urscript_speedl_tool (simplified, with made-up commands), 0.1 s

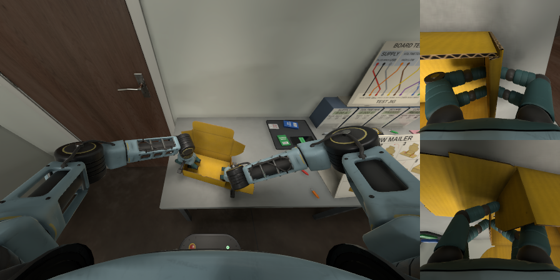R 106 658 301, 4 88 47, -99 -1 10, 0, tips 19 8 121, 19 21 130, -19 7 124, -19 -7 124. L -116 670 361, -8 99 14, -95 -11 29, 3, tips 19 9 107, 19 -10 105, -19 -10 106, -19 9 108. Base. Head 0 52. Camera 1454, 0 79 62, 100 0 0

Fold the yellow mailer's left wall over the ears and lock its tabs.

right: speedl(in_tool([0.000, 0.000, 0.000, 0.00, 0.00, 0.00]), a=5)
right: rq_move(255)
right: set_thumb([0.000, 0.000, 0.000])
right: set_index([0.000, 0.000, 0.000])
right: set_middle([0.000, 0.000, 0.000])
right: set_ring([0.000, 0.000, 0.000])
left: speedl(in_tool([0.000, 0.008, -0.001, -0.46, -0.03, 0.08]), a=5)
left: rq_move(255)
left: set_thumb([0.000, 0.000, 0.000])
left: set_index([0.000, 0.000, 0.000])
left: set_middle([0.000, 0.000, 0.000])
left: set_ring([0.000, 0.000, 0.000])
set_base([0.000, 0.000, 0.00])
set_head([0.00, 0.00])
